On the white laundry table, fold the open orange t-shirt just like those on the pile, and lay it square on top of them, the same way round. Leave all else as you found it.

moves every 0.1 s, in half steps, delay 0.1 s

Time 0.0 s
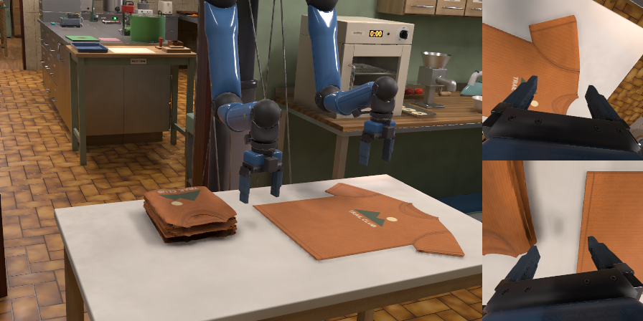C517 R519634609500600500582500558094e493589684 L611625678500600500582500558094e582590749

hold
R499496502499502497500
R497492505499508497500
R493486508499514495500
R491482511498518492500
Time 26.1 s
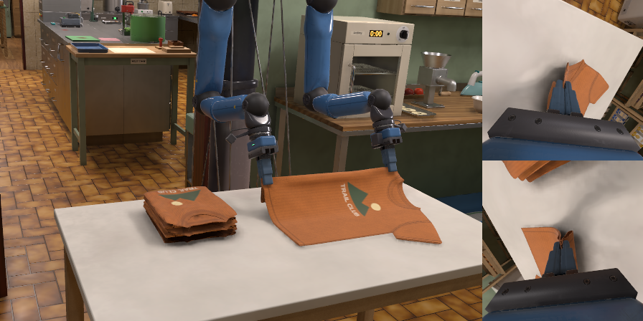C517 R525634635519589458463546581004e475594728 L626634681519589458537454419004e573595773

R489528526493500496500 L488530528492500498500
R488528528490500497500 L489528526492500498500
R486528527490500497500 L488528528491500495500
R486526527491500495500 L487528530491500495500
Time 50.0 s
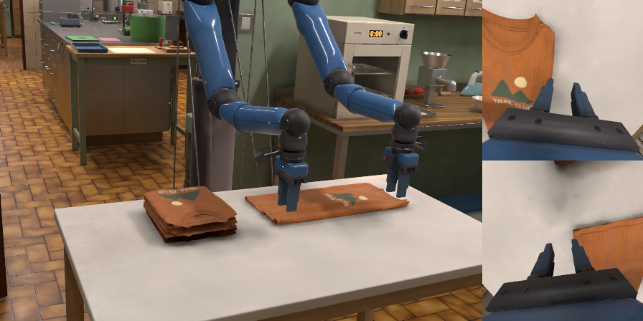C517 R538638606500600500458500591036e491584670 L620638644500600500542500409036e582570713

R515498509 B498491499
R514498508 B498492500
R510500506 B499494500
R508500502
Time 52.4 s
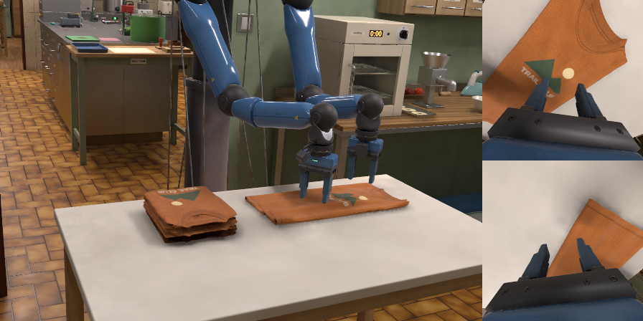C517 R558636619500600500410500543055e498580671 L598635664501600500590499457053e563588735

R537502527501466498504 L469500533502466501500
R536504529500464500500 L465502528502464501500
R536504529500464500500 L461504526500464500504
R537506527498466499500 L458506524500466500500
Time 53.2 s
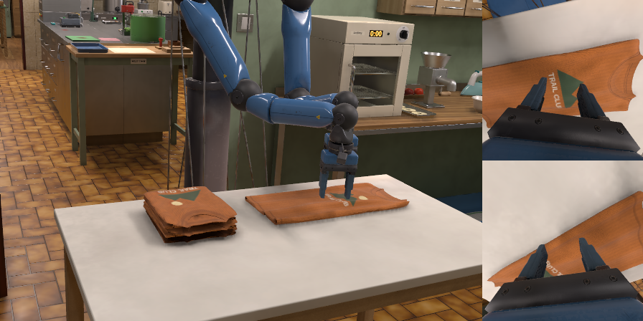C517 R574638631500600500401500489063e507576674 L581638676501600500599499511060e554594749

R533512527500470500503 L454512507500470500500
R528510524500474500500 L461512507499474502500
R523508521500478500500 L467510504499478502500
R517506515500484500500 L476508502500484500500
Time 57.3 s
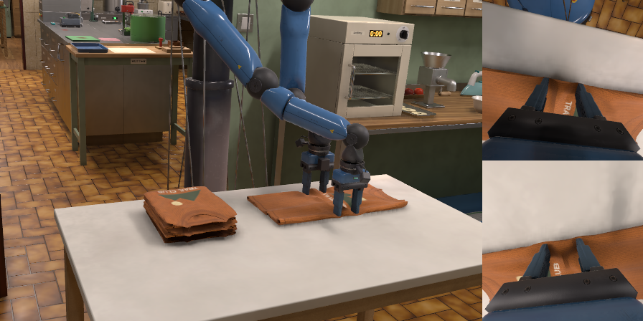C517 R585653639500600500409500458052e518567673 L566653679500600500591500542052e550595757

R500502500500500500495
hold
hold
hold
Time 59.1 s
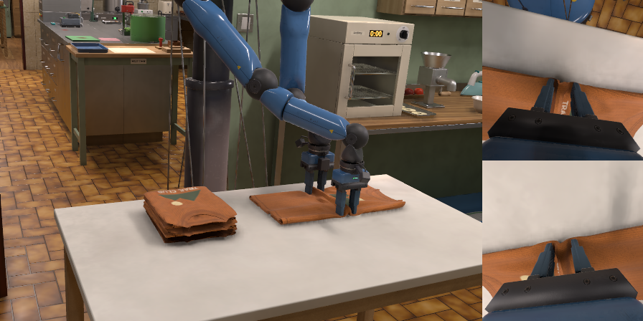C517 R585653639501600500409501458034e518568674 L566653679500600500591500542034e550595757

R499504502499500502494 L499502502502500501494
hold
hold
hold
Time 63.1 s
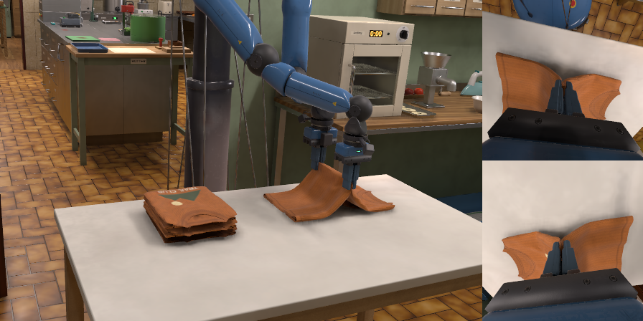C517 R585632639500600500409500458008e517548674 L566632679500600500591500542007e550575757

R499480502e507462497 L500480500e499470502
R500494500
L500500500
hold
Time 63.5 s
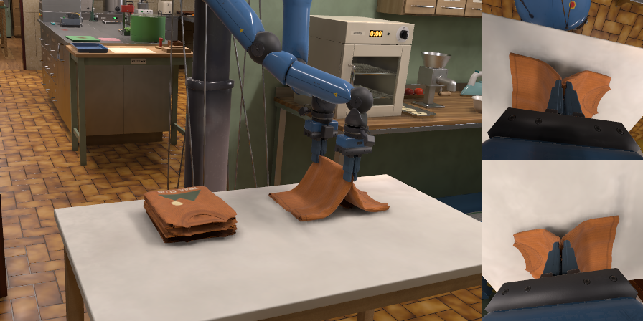C517 R585627639500600500409500458008e518541674 L566627679500600500591500542007e550568757

hold
hold
hold
R500492500 L500494500
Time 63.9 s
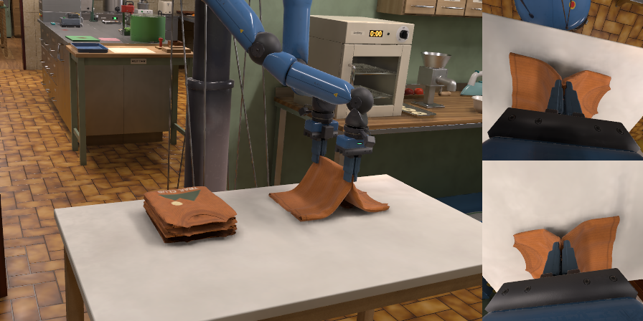C517 R585628639500600500409500458008e518541674 L566627679500600500591500542007e550569757

R500486500 L500486500
R500480500 L500480500498500499500
R500476500 L500476500
R500472500 L500472500
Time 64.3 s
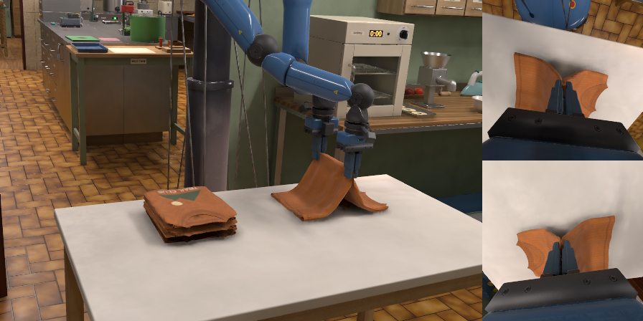C517 R585624639500600500409500458008e517542674 L566624679500600500591500542007e550569757

R500466500497500501500 L501466498498500499500
R499460497496500500500 L501460498
R499458497 L501456498497500498500
R501452494497500498500 L503452495495500497500
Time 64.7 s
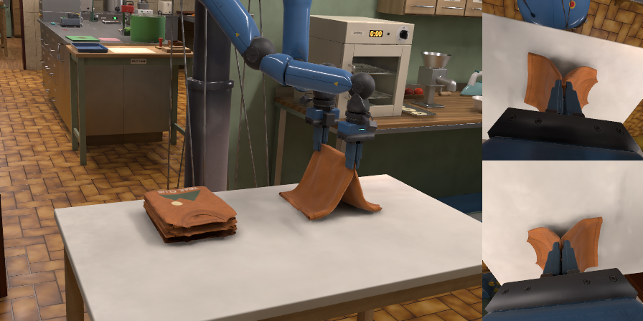C517 R585616638501600498409500458008e514545676 L567616678501600498591500542007e550569757

R502448492495500497500 L504448493495502497500
R502446485491504495500 L507444488494504494500
R503444479491506492500 L510444483492506490500
R502450478493508491500 L510450480493508491500
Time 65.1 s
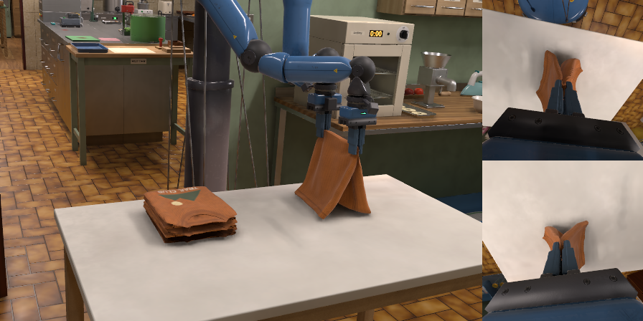C517 R586605636505600493408501460008e512547677 L568605676504600493592499540007e550568756

R497458477495510492500 L511458481495508492500
R494466475499512495500 L513466482498510492500
R491470476501514494500 L512470484501514491500
R487472476501516491500 L510474483502518492500
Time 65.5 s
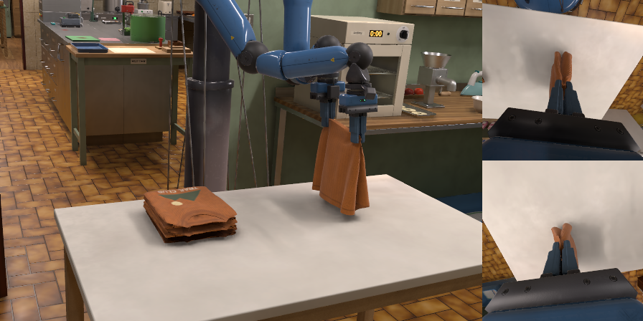C517 R585596630509599490406506467008e510548676 L571596672510599490594494533007e551568751

R483476474501518491500 L511476481502520492500
R480478472501522491500 L511478481502522489500
R479480473502524489500 L510478480500522488500
R476482474501524491500 L510480480501522491500
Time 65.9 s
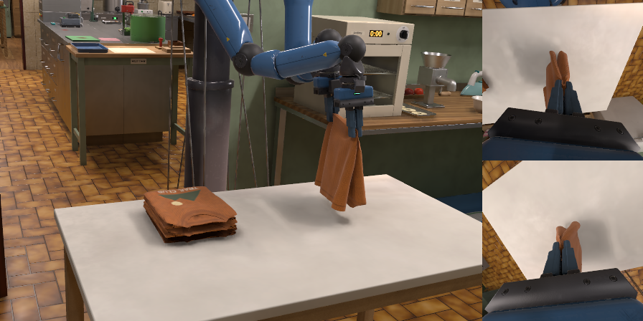C517 R581591625515598489402513482008e507550674 L573591668515598489598487518007e551567746

R475482476501522491500 L511482478501524491500
R475484476500522493500 L510486476500522493500
R475488476501522494500 L509488477500522493500
R475488476501522494500 L507486476500522493500
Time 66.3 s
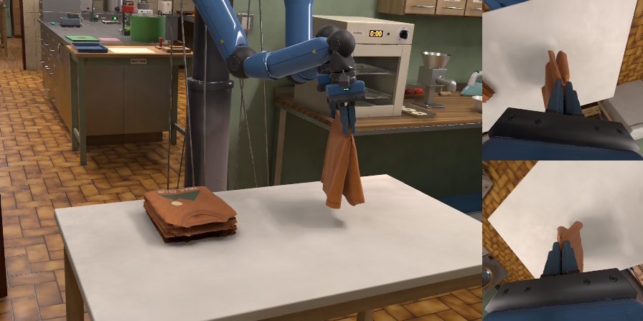C517 R575587619519597486402519499008e503552673 L575587663519597487598481501007e552566742

R474488477500520493500 L505486475500520493500
R471488478500520496500 L504488474501520494500
R471490478500522496500 L504488474501522494500
R471490478501522494500 L502490473501522494500
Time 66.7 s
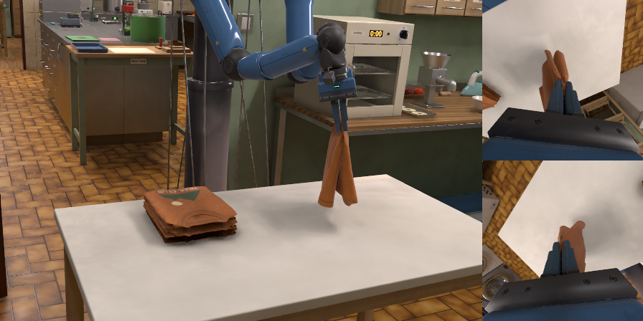C517 R570585614521596484404524515007e499554672 L577585657521596484596476485007e552564738

R470490480501520494500 L500490472501520494500
R470490480501520494500 L501490470501520494500
R467492481501522494500 L500490469500522496500
R467492481500522496500 L498492468500522496500
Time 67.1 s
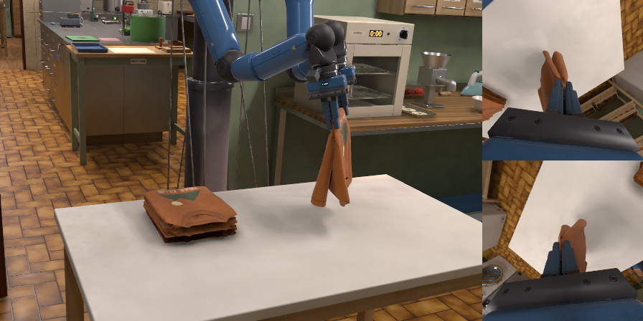C517 R563583609523595481409528531007e495555671 L577583651523596482591472469007e553562733

R467492481500520496500 L498492468500520493500
R466494482500520496500 L498492468500520493500
R466494482501522494500 L496494467500522496500
R468496483500522496500 L495496465500522496500
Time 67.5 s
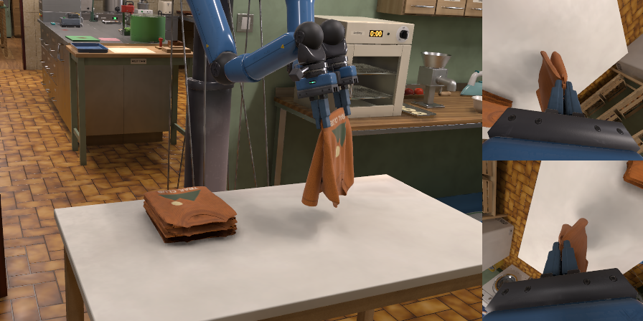C517 R555581605523595478416531545007e491557671 L577581643524595478584469455007e553561728

R468496483500522496500 L494496466500522496500
R468498483500522496500 L495496465500520496500
R466496482500520496500 L494496464500520496500
R465496484500520496500 L492496463498522496500
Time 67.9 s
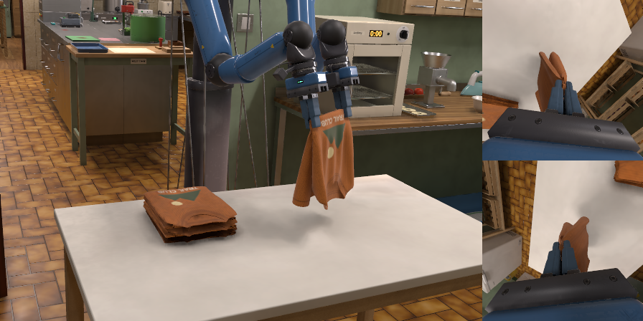C517 R548581601523594474426534558007e488558671 L576581635523594475574466442007e553558723

R467498485499522497500 L492498463498522496500
R467498485499522497500 L490498462499522495500
R467498485500520496500 L489496461500522496500
R464498486500522496500 L489496461499520497500
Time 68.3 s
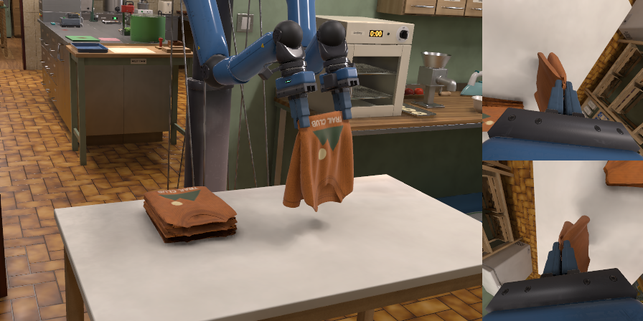C517 R541580597521593471438536569007e485560672 L574580627522593471562464430007e553555719

R466498487499522497500 L487498460498520496500
R469498489499520497500 L487498464498520496500
R472498488499518497500 L487498467499518497500
R476498490499514497500 L488498470499516497500
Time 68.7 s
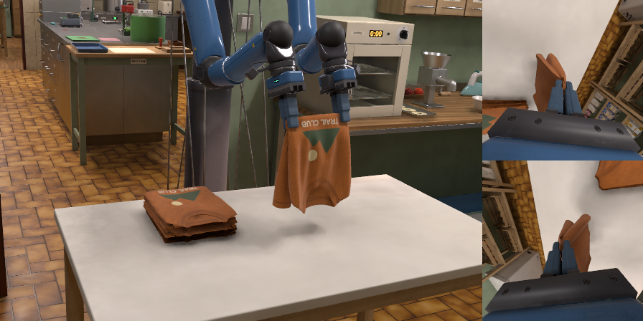C517 R534580594519593467450538578007e482561673 L571580618519592467550462422007e553552713

R479498492498512499500 L489498475499514497500
R481500493498512499500 L490498478498512499500
R484500495501510498500 L491498480500510500500
R488498497501508498500 L492498486500508500500
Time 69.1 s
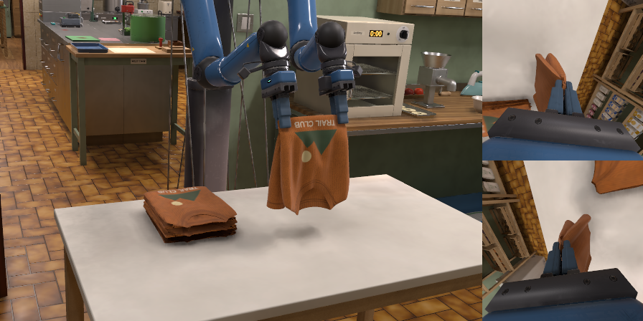C517 R529580592517592465458539582007e480561673 L568580612517592465541461418007e552549710

R492498498500506500500 L494498490498506499500
R496500500 L499500495
hold
hold
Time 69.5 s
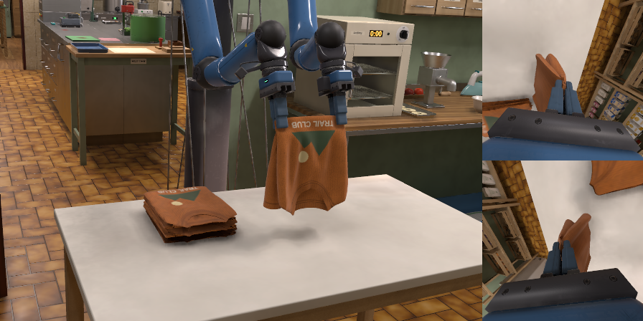C517 R528580592516592465461539584007e480561673 L568580610516592464538461416007e552548708

hold
hold
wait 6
B500499500
B499495500
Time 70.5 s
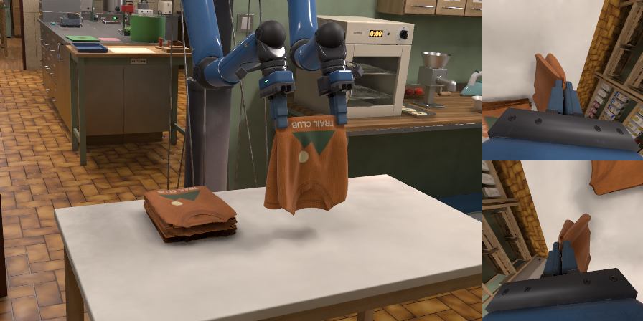C517 R528580592516592465461539584007e480561673 L568580610516592464539461417007e552548708

B498487500
B496479500
L492498498501500498500 B494472500
B493466500
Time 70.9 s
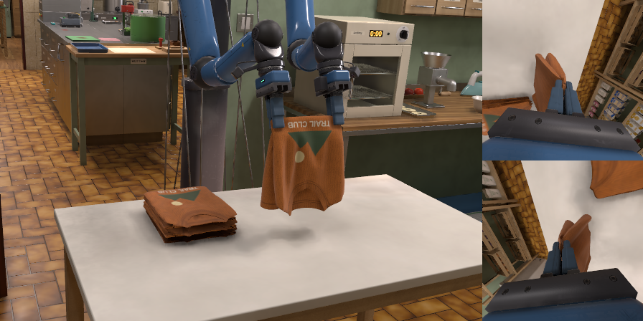C517 R524580590516592465461539583007e475561671 L564580608516592464539461417007e547548706

B493460500
B492455500
B491452501
B491451501
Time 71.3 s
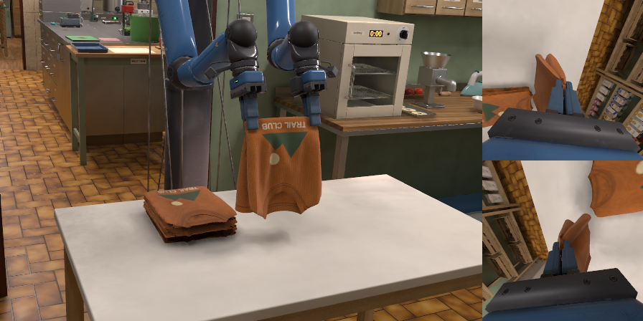C517 R507580582516592465461539584007e459561663 L547580601517592464538461416007e531548698

B491451500
B491452500
B491454500
B492457500
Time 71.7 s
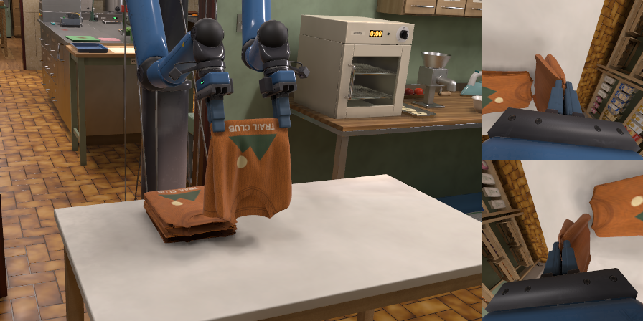C517 R487580573516592465461539584007e439561654 L527580591517592465539461416007e511548689

R502498501 B493462500
L503500502 B494468500
B495475500
B497482500
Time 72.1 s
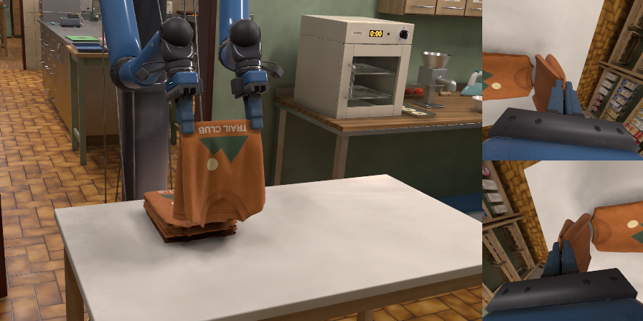C517 R471580565517592465461539584007e423561647 L511580584517592465538461416007e495548682

B498489500
hold
hold
hold
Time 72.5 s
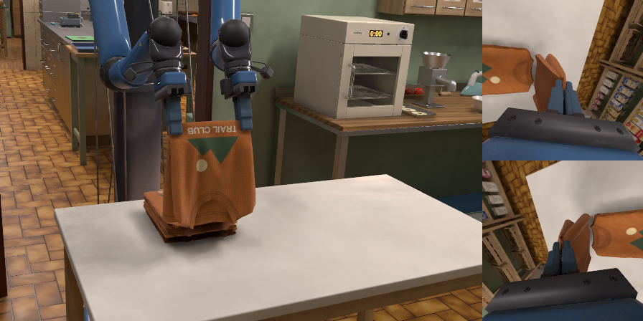C517 R466580563516592465461539584007e418561644 L506580582517592465539461416007e490548679

hold
hold
hold
hold
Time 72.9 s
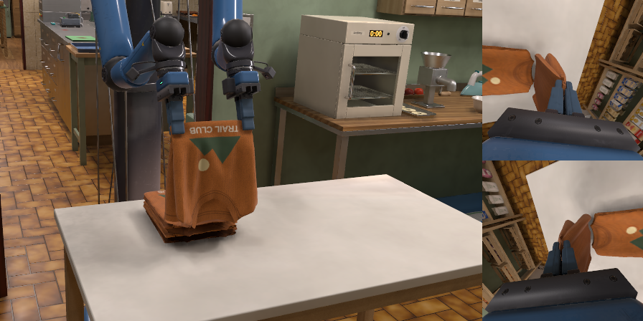C517 R467580564516592465461539583007e418561645 L507580582517592464539461417007e491548680

hold
hold
hold
hold
